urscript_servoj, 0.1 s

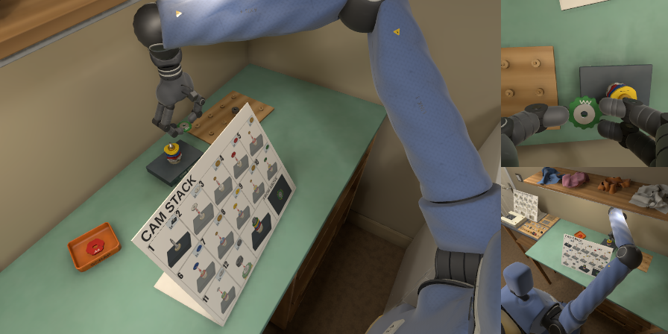R joints 135 18 -133 79 -74 45 53, 872 -180 118, 0 0 -100, 4 100 0, 35, tips 0 -30 159, 15 27 160, -15 28 160. Torso joints 335. Base. Camera 245 228 738, 44 -49 -75, -77 -64 -3
servoj([2.3527, 0.3202, -2.3138, 1.3817, -1.3002, 0.7927, 0.9315])
rq_move(196)
set_thumb([0.000, -0.030, 0.159])
set_index([0.015, 0.027, 0.160])
set_middle([-0.015, 0.028, 0.160])
set_torso([0.335])
set_base([0.000, 0.000, 0.0000])

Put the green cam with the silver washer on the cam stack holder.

servoj([2.3469, 0.2646, -2.2957, 1.3735, -1.2838, 0.8150, 0.9241])
rq_move(221)
set_thumb([0.000, -0.025, 0.156])
set_index([0.015, 0.022, 0.159])
set_middle([-0.015, 0.023, 0.158])
set_base([0.000, 0.000, 0.0003])
